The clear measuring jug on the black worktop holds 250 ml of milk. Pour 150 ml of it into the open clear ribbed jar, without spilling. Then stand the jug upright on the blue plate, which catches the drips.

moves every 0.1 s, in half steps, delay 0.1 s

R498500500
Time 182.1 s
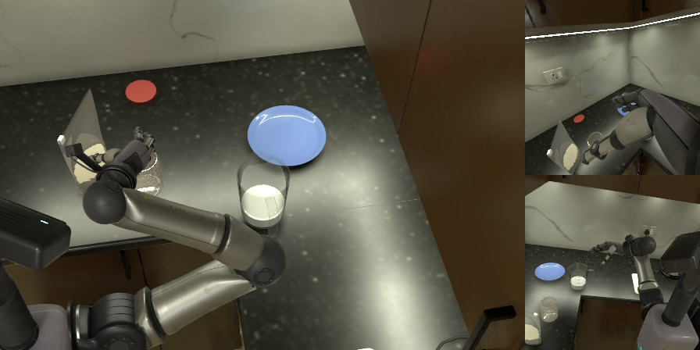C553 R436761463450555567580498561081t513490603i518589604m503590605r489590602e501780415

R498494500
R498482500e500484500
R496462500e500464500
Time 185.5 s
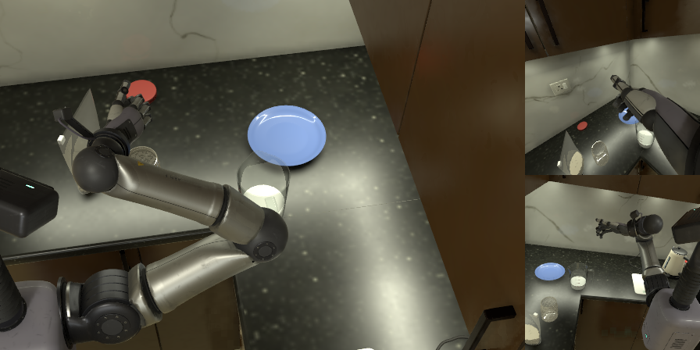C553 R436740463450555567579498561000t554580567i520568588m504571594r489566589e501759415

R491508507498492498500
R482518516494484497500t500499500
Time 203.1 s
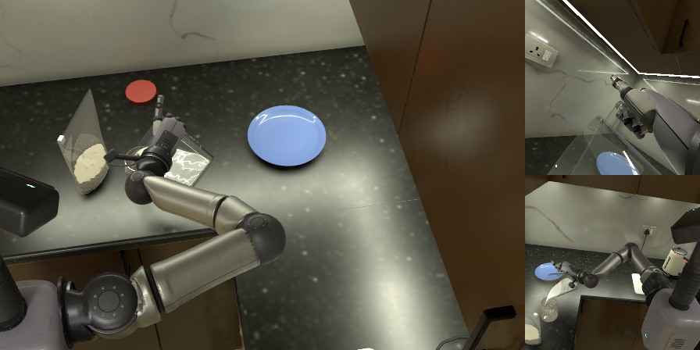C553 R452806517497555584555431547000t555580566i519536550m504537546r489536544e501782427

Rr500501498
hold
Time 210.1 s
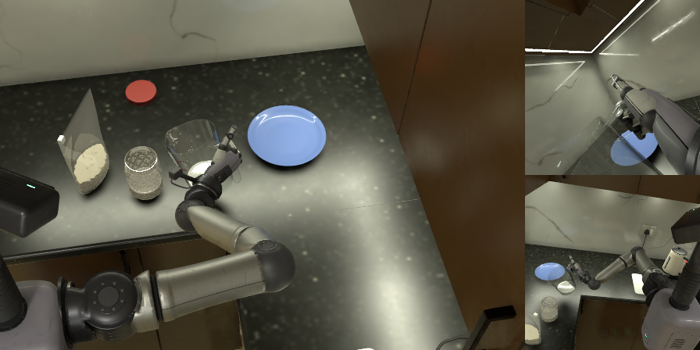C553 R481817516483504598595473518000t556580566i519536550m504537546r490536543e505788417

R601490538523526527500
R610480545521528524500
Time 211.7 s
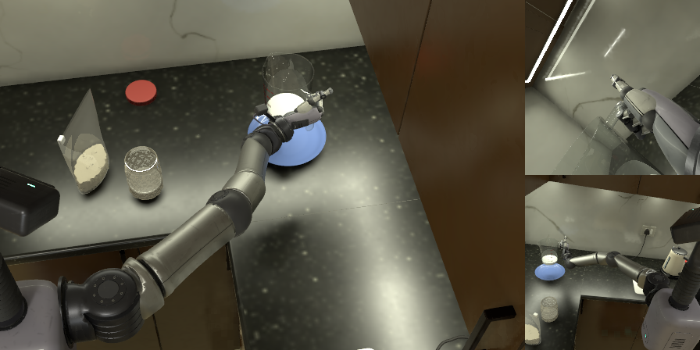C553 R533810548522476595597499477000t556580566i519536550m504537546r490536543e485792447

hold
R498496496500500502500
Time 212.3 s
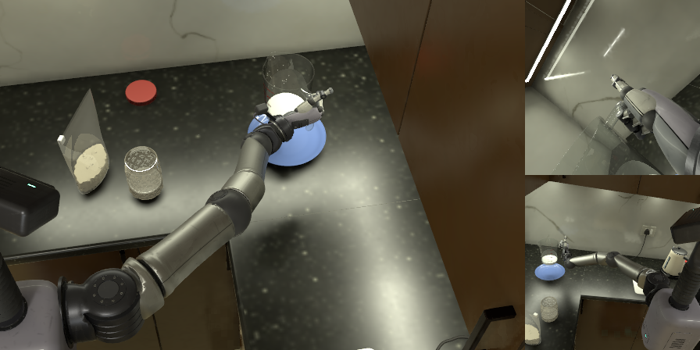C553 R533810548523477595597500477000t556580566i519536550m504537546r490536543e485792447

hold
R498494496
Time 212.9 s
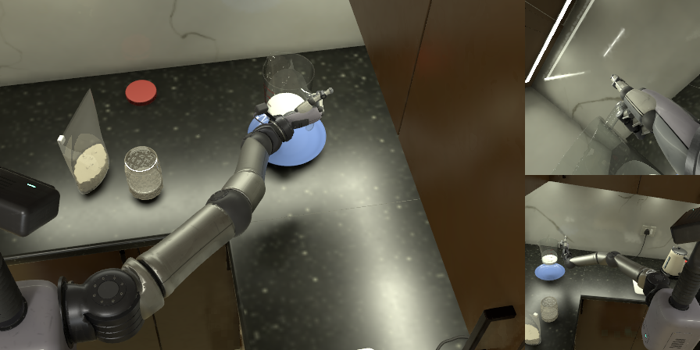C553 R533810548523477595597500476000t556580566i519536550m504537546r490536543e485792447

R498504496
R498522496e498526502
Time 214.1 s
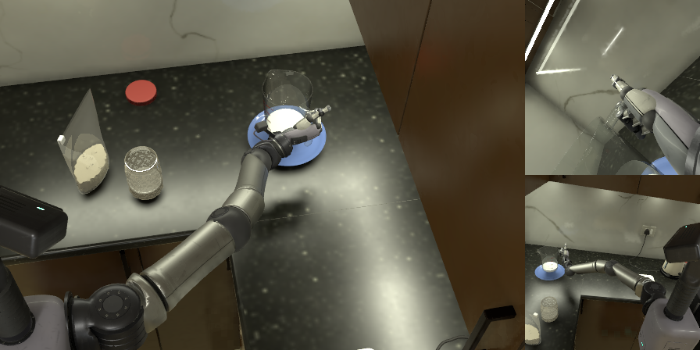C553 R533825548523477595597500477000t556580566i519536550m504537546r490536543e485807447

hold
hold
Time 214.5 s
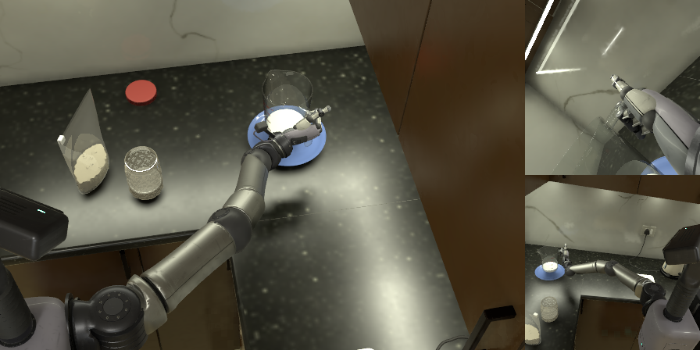C553 R533825548523477595597500476000t556580566i519536550m504537546r490536543e485807447

R500526496
R500536498502500504500
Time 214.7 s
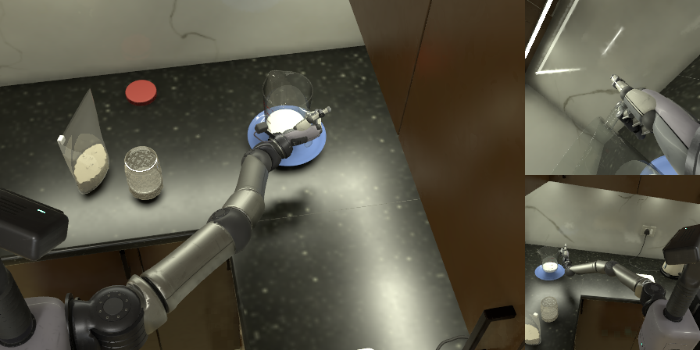C553 R533825548523476594597500477000t556580566i519536550m504537546r490536543e485807447

R498538498
R498534496
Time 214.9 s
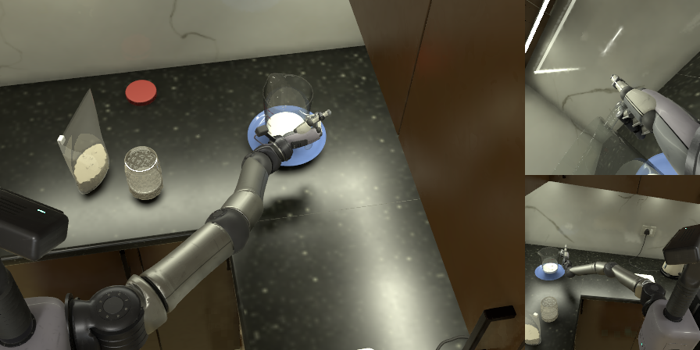C553 R533828548523476594597501477000t556580566i519536550m504537546r490536543e484809448

R498526496
R500520496
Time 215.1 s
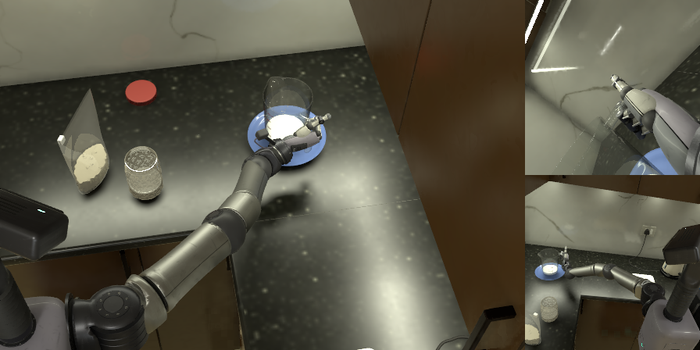C553 R533831548523476594597501477000t556580566i519536550m504537546r490536543e482811449

R498514496
R498508498
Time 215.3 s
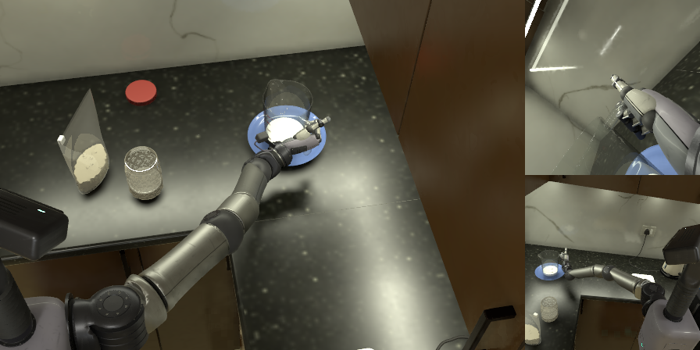C553 R533834548523476594597502477000t556580566i519536550m504537546r490536543e481813450

hold
R498500496
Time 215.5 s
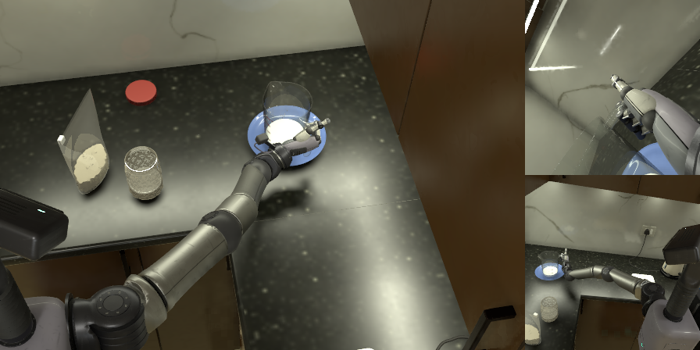C553 R533835548523476594597502477000t556580566i519536550m504537546r490536543e480814450

hold
hold
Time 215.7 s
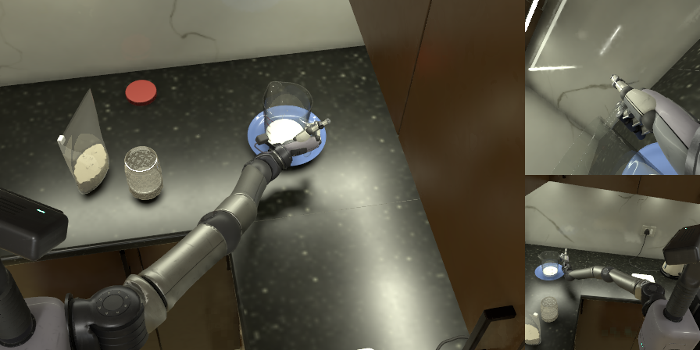C553 R533835548523476594597502477000t556580566i519536550m504537546r490536543e480814450

R498498498
hold
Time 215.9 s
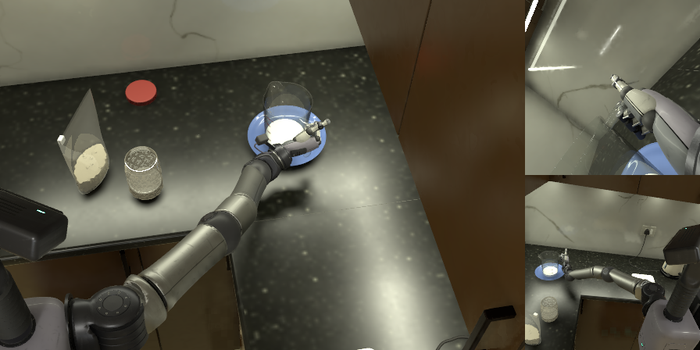C553 R533835547523476594597502476000t556580566i519536550m504537546r490536543e480814450

hold
hold
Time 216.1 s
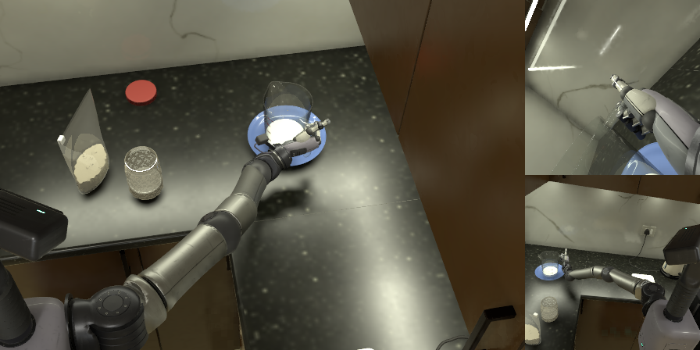C553 R533835547523476594597502476000t556580566i519536550m504537546r490536543e480814450

hold
hold
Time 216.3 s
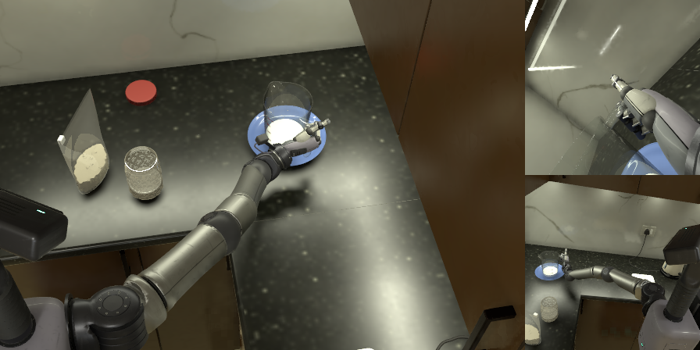C553 R533835548523476594597502476000t556580566i519536550m504537546r490536543e480814450

hold
Ri500501497m500502497
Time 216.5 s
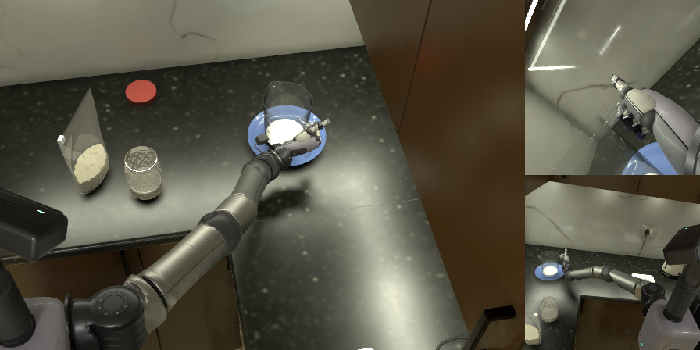C553 R533835548523476594597502477000t556580566i519536550m504537546r490536543e480814450

Ri500501506m500499506r500498507
Ri500509525m500505528r501503527
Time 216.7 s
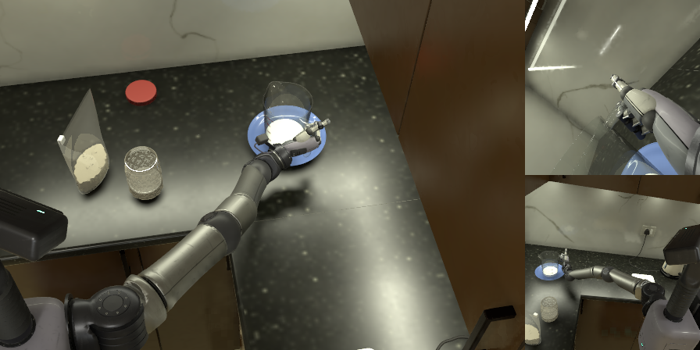C553 R533835548523476594597502477000t556580566i519536550m504537546r490536543e480814450

Ri501529537m500528545r500524543
Ri502530531m500531539r499528538
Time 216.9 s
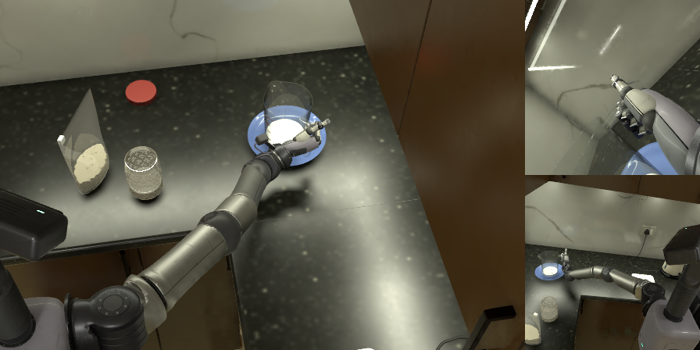C553 R533835548523476594597502477000t555580567i518535557m505535553r490534550e480814450

Rt499500500i502524514
R498498498i499512504m500513506r499513506
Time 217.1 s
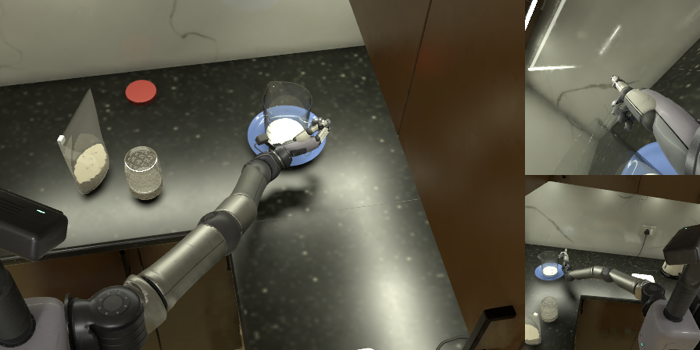C553 R533835548523476594597502477000t555580567i520555584m504554588r490550583e480814450

Rm500508502r500508502
R500498498r500505501
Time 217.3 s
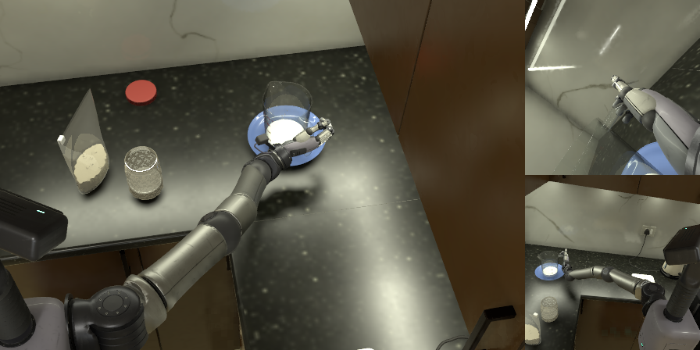C553 R533835547523476594597502477000t554580567i520565587m504566592r489561588e480814450

R505498487i500501500
R515496472500500498500
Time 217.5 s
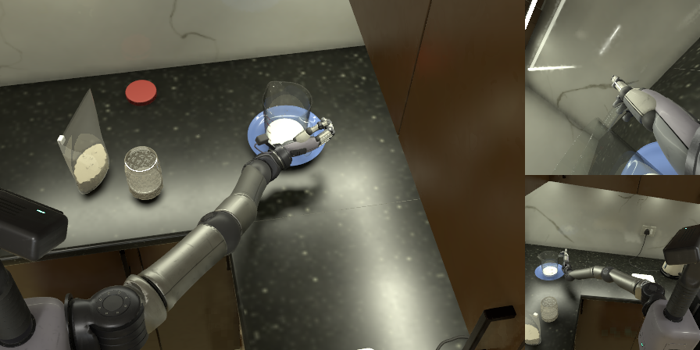C553 R533835548523476594597502477000t554580567i519567588m504568593r489564589e480814450

R530492450
R542488430498500498500
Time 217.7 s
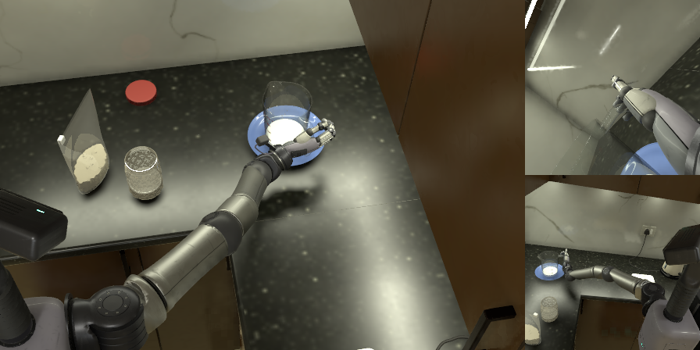C553 R534835546523476594597502477000t554580567i519567588m504571593r489566589e482814449

R539474425488500499500
R525458426474502499500
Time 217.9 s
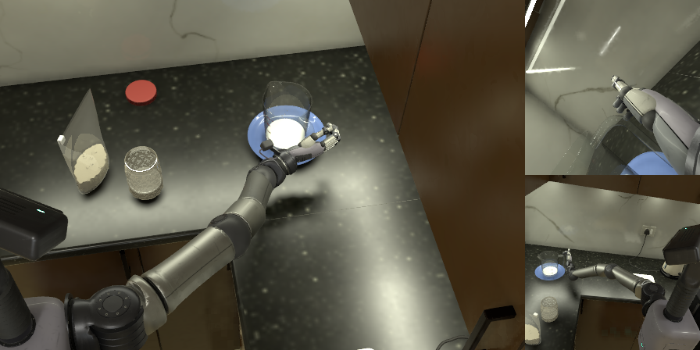C553 R536835543523476594597501476000t554580567i519567588m504571593r489566589e487811445

R505446441462502499500
R488438453453500498500
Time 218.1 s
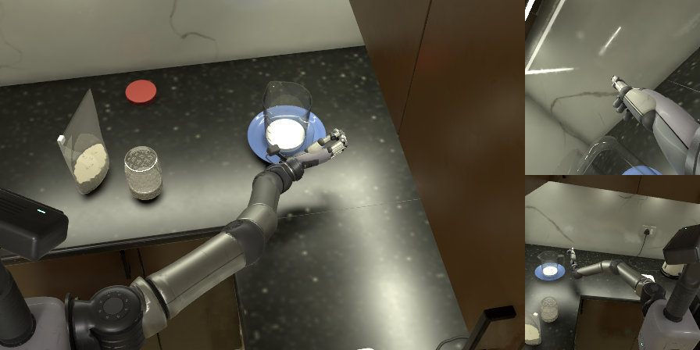C553 R540833536524481595597500476000t554580567i519567588m504571593r489566589e493806438

R480438464451500498500
R478436470451498498500
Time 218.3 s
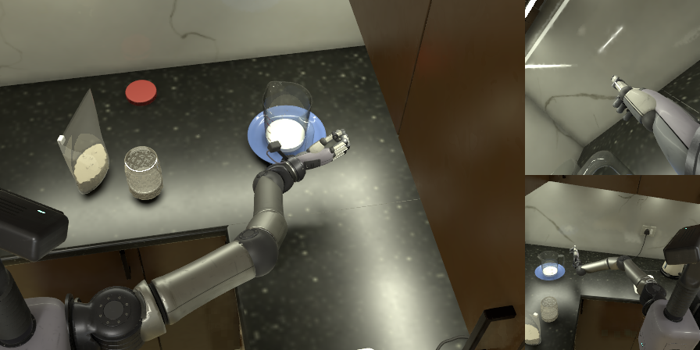C553 R540828532525493597597497475000t554580567i519567588m504571593r489566589e499802431

R479436472451496498500
R479436474451496498500
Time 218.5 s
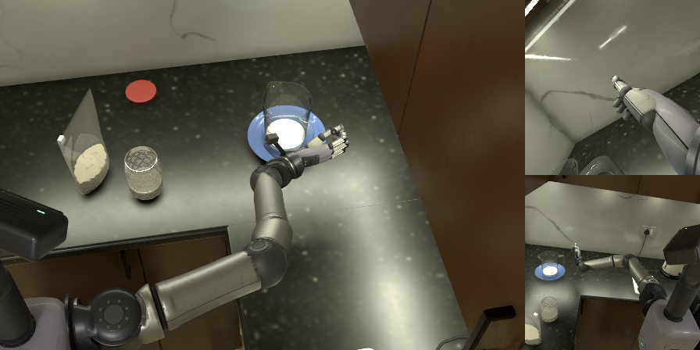C553 R538824529525506597597493476000t554580567i519567588m504571593r489566589e502800424

R479438476451494498500
R479442478455494497500
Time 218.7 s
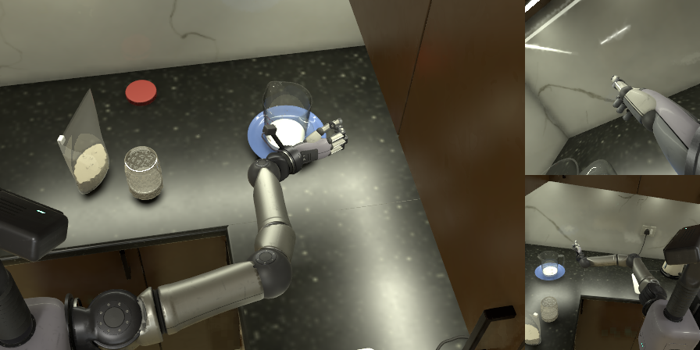C553 R537820527524518595597490477000t554580567i519567588m504571593r489566589e505800419

R484452482462494499500
R486464486469496498500
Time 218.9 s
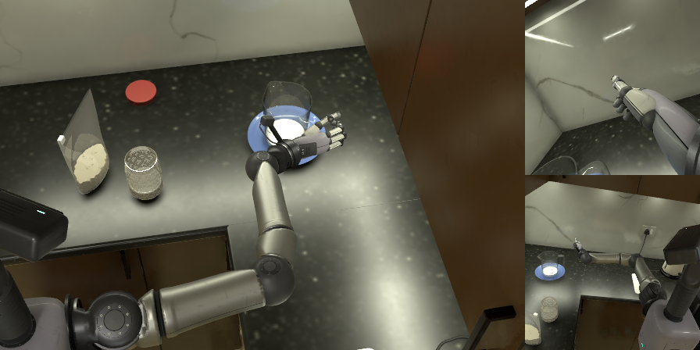C553 R536816526523527593597488479000t554580567i519567588m504571593r489566589e506800416

R491478489
R493486495
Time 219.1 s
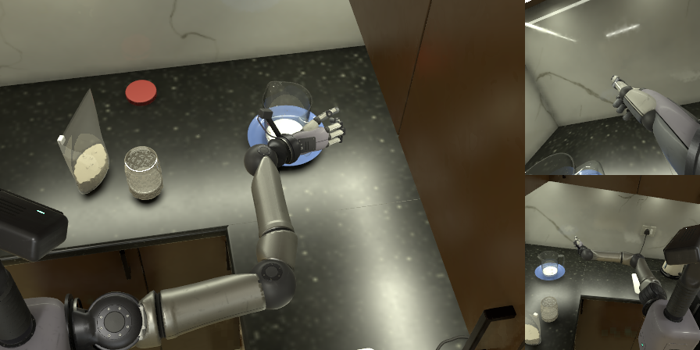C553 R534813524522539590597485483000t554580567i519567588m504571593r489566589e506800414

hold
hold
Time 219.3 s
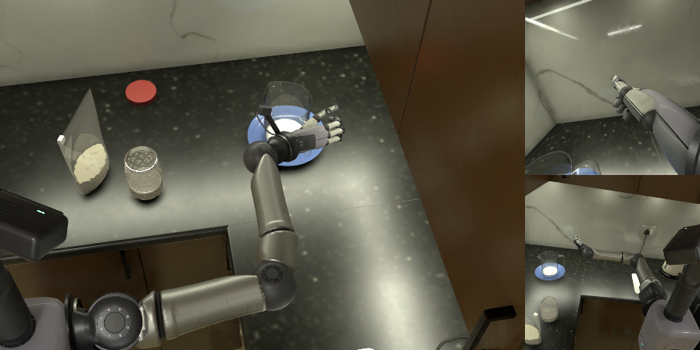C553 R534811523522542588597484484000t554580567i519567588m504571593r489566589e506800414

hold
hold
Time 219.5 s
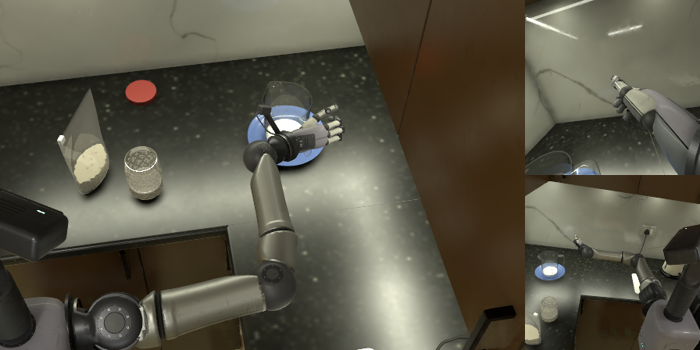C553 R534811523522542588597484484000t554580567i519567588m504571593r489566589e506800414

hold
R498500500
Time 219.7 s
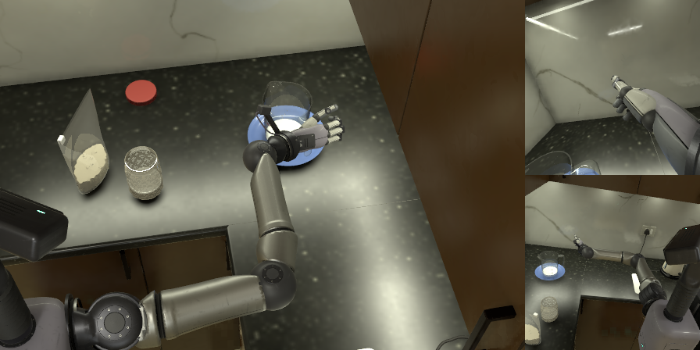C553 R534811523522542588597484484000t554580567i519567588m504571593r489566589e506800414

R498500502
hold
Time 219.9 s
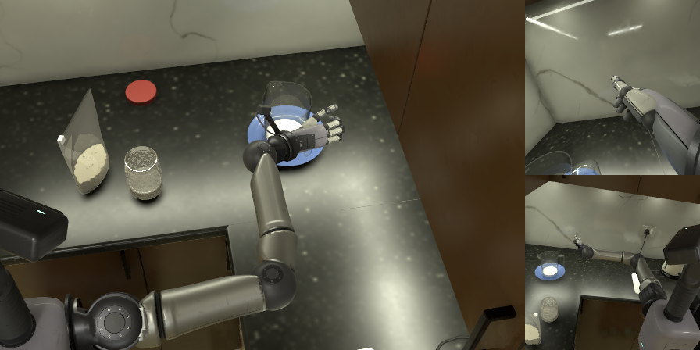C553 R534811524522542588597484484000t554580567i519567588m504571593r489566589e506800414

hold
hold
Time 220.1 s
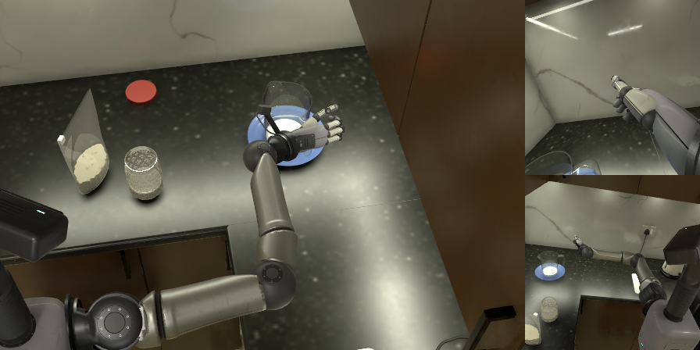C553 R534811524522542588597484484000t554580567i519567588m504571593r489566589e506800414

hold
hold
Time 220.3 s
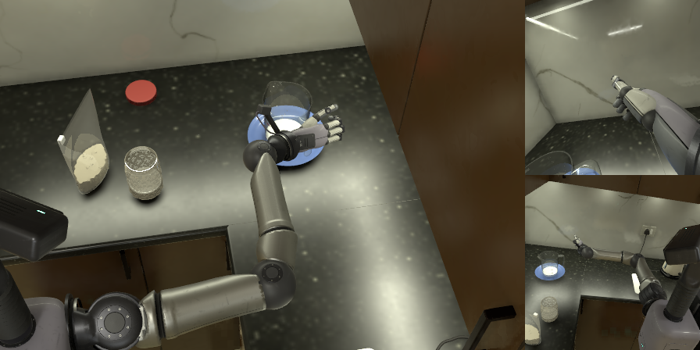C553 R534811524522542588597484484000t554580567i519567588m504571593r489566589e506800414

hold
hold
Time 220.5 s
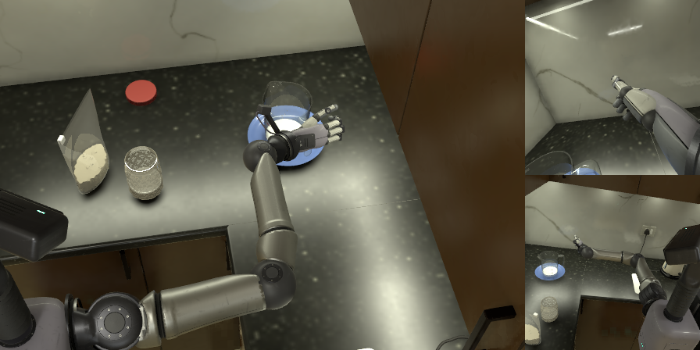C553 R534811524522542588597484484000t554580567i519567588m504571593r489566589e506800414

hold
hold
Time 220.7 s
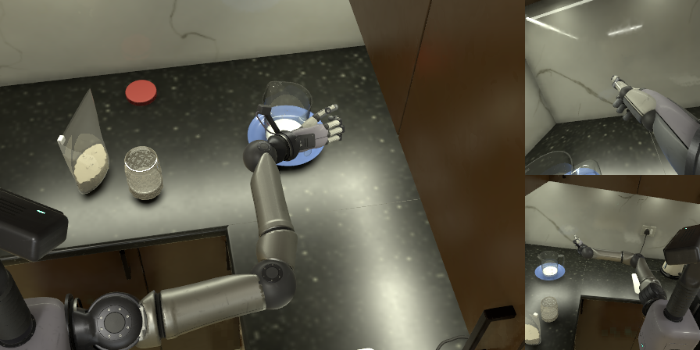C553 R534811524522542588597484484000t554580567i519567588m504571593r489566589e506800414

hold
hold
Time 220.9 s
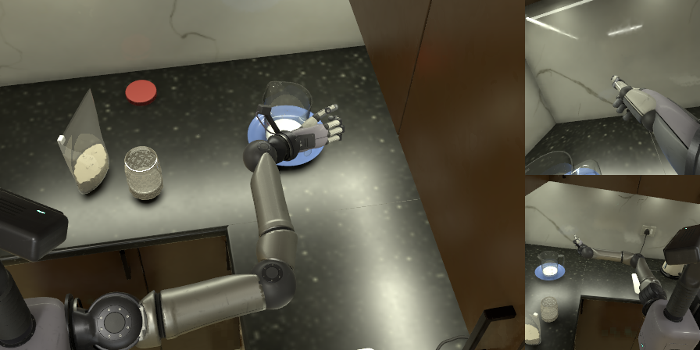C553 R534811524522542588597484484000t554580567i519567588m504571593r489566589e506800414

hold
hold
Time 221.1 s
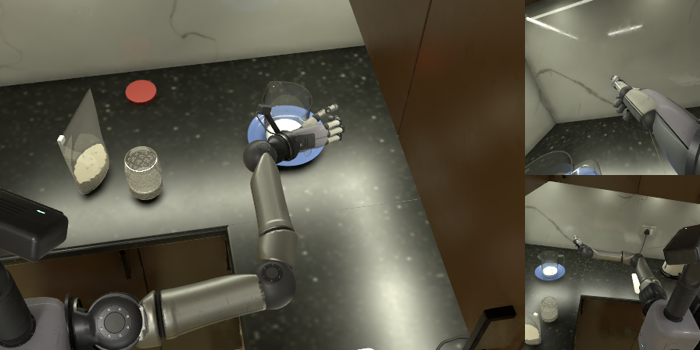C553 R534811524522542588597484484000t554580567i519567588m504571593r489566589e506800414

hold
hold
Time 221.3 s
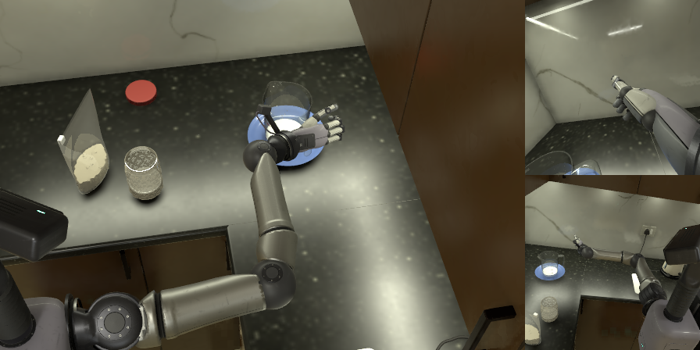C553 R534811524522542588597484484000t554580567i519567588m504571593r489566589e506800414

hold
hold
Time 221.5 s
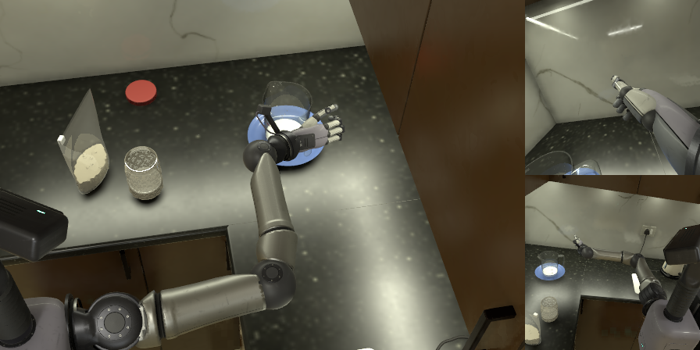C553 R534811524522542588597484484000t554580567i519567588m504571593r489566589e506800414

done
